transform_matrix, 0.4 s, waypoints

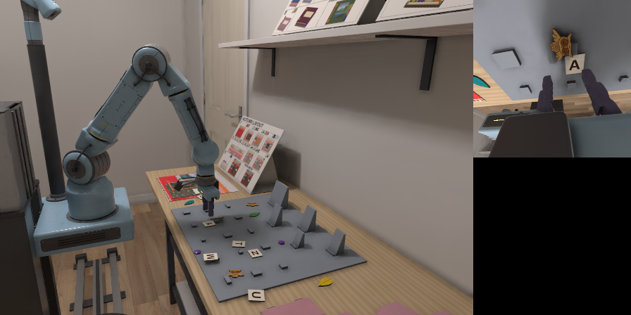R 422 -141 54, -1 0 -100, 5 -100 0, 43. Base. Camera 114 -1167 541, 37 89 -28, 93 -38 0
matrix: 0.999 0.053 -0.005 0.422 0.053 -0.999 0.002 -0.141 -0.005 -0.002 -1.000 0.054; gripper: 0.043
base: 0.000 0.000 0.000

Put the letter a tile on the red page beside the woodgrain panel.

matrix: 1.000 0.005 -0.005 0.420 0.005 -1.000 0.001 -0.160 -0.005 -0.001 -1.000 0.046; gripper: 0.042
